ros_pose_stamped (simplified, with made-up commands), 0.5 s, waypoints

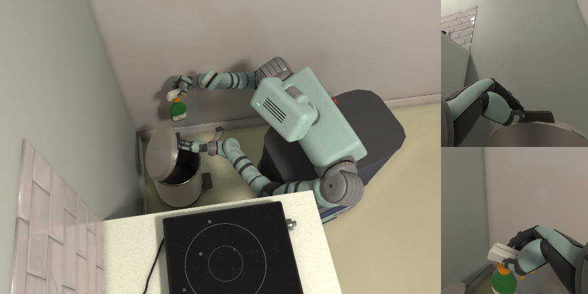R 475 -473 626, 59 1 -80, 1 -100 0, 18, tips 14 24 104, 23 54 105, 6 55 105. L 546 -267 566, 64 -67 -36, -69 -30 -66, 0, tips 11 -28 105, 17 -35 102, 5 -44 107. Camera 722 451 1976, -20 -40 -89, -91 41 2
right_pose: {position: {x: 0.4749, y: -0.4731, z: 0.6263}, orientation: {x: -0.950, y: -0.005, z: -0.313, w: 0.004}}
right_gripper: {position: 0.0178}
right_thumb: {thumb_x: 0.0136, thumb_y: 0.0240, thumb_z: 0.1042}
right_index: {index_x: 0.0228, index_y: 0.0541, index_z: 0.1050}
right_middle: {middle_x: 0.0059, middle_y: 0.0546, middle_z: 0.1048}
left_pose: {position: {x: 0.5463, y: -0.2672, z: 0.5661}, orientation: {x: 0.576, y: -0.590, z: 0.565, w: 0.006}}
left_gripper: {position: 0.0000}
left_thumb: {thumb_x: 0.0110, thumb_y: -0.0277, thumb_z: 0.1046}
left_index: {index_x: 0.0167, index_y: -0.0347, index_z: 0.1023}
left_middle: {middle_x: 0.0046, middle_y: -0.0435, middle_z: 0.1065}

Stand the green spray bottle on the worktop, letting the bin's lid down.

right_pose: {position: {x: 0.4702, y: -0.4778, z: 0.6271}, orientation: {x: -0.950, y: -0.005, z: -0.314, w: 0.003}}
right_gripper: {position: 0.0016}
right_thumb: {thumb_x: 0.0208, thumb_y: 0.0587, thumb_z: 0.0866}
right_index: {index_x: 0.0168, index_y: 0.0302, index_z: 0.0940}
right_middle: {middle_x: 0.0037, middle_y: 0.0407, middle_z: 0.0987}
left_pose: {position: {x: 0.4838, y: -0.2486, z: 0.4875}, orientation: {x: 0.525, y: -0.621, z: 0.582, w: 0.000}}
left_thumb: {thumb_x: 0.0134, thumb_y: -0.0388, thumb_z: 0.1017}
left_index: {index_x: 0.0172, index_y: -0.0342, index_z: 0.1027}
left_middle: {middle_x: 0.0039, middle_y: -0.0330, middle_z: 0.0999}
